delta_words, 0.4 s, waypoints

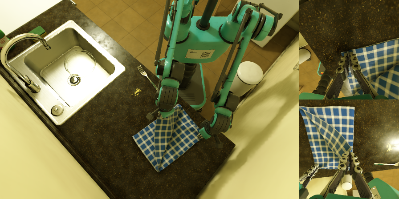R 100 921 273, 1 100 0, -42 0 91, 2. L 316 1026 195, -3 100 -2, -81 -4 -59, 3. Camera 1220, 4 93 36, 100 -4 0

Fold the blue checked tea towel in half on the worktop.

R up 2 tipaway 0 close 2 L up 3 near 1 tipaway 0 open 2
